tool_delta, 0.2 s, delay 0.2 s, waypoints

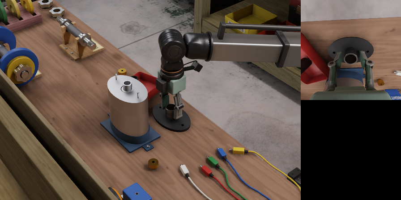R 44 975 1162, 0 100 0, 60 0 -80, 49. Camera 1011, -1 63 78, 100 2 0

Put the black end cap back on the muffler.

R500500503500500500478
